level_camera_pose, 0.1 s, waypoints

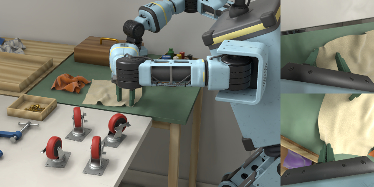R -22 833 1880, 0 100 -1, -94 0 -33, 2. L -54 874 1710, -1 100 0, -79 0 61, 55. Base. Camera 1748, 0 44 90, 100 -1 0
R494708720500600499406500467002 L487719678499600500421500561055 B500500500

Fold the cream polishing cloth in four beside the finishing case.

R494708720500600500405499468000 L486719677499600500421499562052
